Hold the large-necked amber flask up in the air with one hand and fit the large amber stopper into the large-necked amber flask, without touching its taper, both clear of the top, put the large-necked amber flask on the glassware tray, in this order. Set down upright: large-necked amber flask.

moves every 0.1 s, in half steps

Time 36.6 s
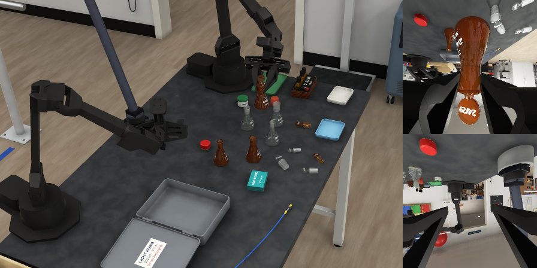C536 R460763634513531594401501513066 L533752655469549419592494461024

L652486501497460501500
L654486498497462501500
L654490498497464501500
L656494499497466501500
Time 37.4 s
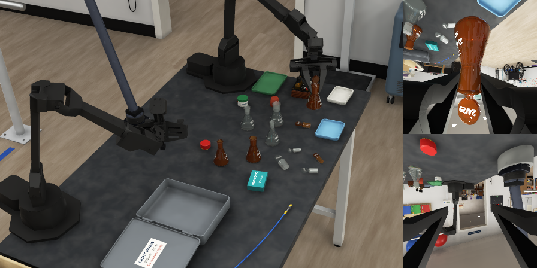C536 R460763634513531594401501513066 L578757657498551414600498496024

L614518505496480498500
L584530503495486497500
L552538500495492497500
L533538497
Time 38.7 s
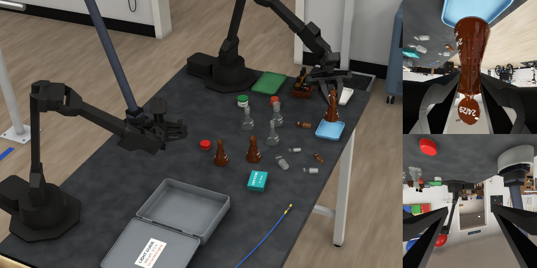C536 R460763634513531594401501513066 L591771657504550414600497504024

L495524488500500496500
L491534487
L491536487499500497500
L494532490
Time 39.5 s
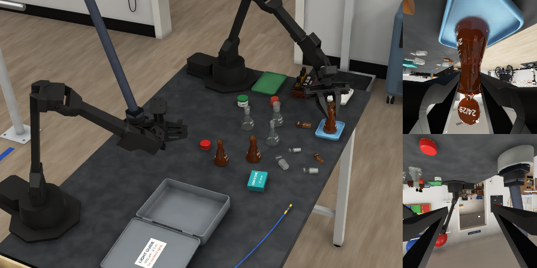C536 R460763634513531594401501513066 L590782656505551414600496504024

L498500495
hold
L497500496
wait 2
L497496496
L496492498501500498522
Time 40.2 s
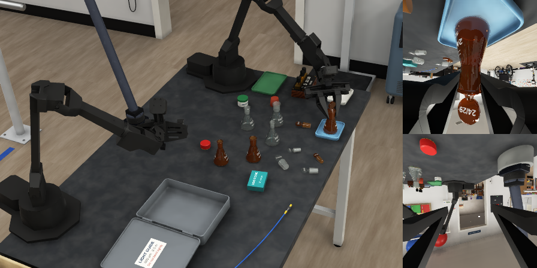C536 R460763634513531594401501513066 L590782656505551414600496504024

hold
hold
L497486496498502499500
hold
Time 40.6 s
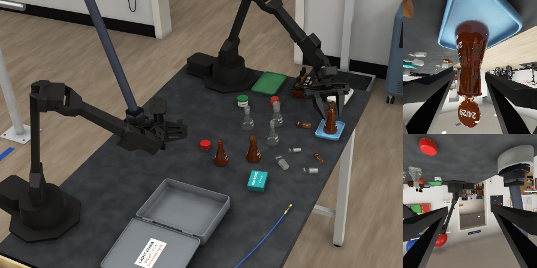C536 R460763634513531594401501513066 L590783656506552415600496504046

hold
hold
L501482498
L501478503
L500468513
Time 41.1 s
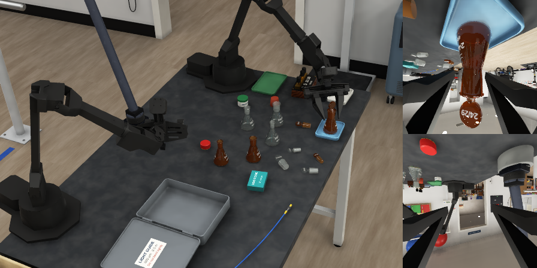C536 R460763634513531594401501513066 L590783656504552415600497503046

L502456526
L505438539
L507424548496498495520
L504414554
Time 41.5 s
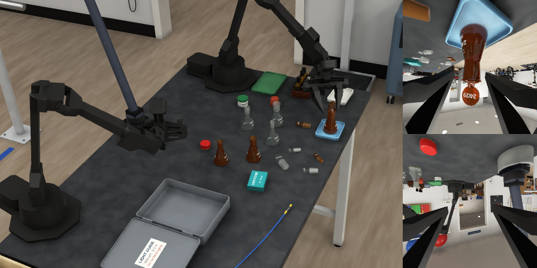C536 R460763634513531594401501513066 L589778662504552415600498503051

L502406557
L501400559
L499394558
L499396555
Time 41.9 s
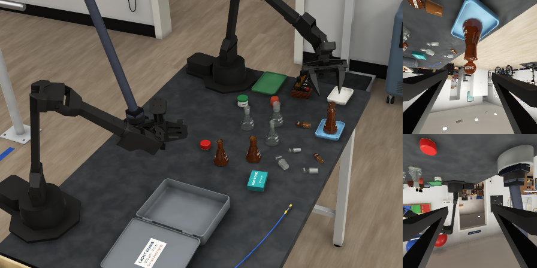C536 R460763634513531594401501513066 L589766671504552415600498503066

L497402550
L498422539
L502438528
hold
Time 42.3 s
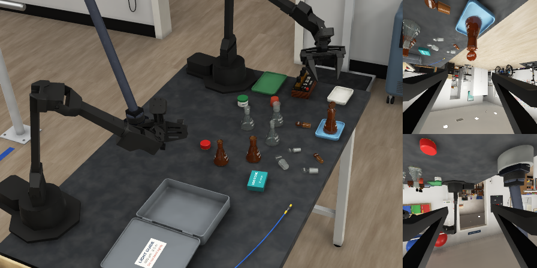C536 R460763634513531594401501513066 L588758677503552415600498503066

hold
hold
hold
hold
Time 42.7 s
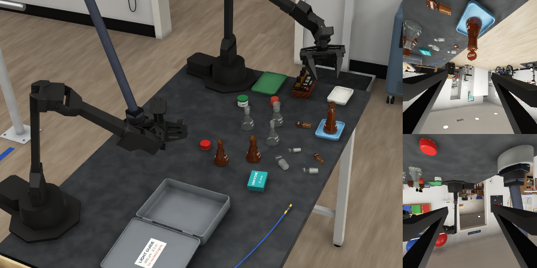C536 R460763634513531594401501513066 L588757677503553415600498503066

hold
hold
hold
hold
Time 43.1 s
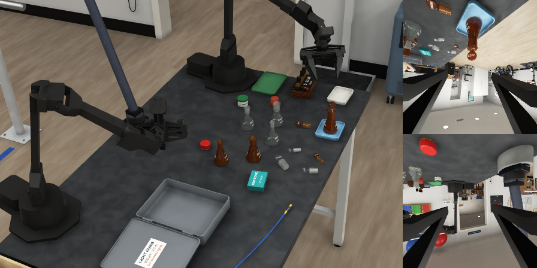C536 R460763634513531594401501513066 L588757677503553415600498503066

hold
hold
hold
hold
hold
hold
hold
hold
hold
hold
hold
hold
hold
hold
hold
hold
hold
hold
hold
hold
hold
hold
hold
hold
hold
hold
hold
hold
hold
hold
L506470501
hold
hold
hold
hold
hold
hold
hold
hold
hold
L506470501
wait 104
done
